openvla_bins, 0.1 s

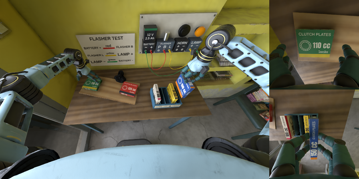R 296 -59 496, 0 55 83, 100 -5 3, 15, tips 18 -16 130, 19 15 130, -19 15 131, -19 -16 131. L -353 -79 700, 0 55 83, 98 15 -10, 112, tips 19 78 124, 19 -78 124, -19 -77 124, -19 77 124. Base. Head -4 56. Camera 619, 0 -55 -83

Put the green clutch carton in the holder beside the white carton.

128 131 133 132 129 127 0 128 128 129 128 128 128 128 128 128 128 128 128 129 132 135 128 128 128 255 128 128 128 128 128 128 128 128 128 128 128 128 128 128 128 128 128
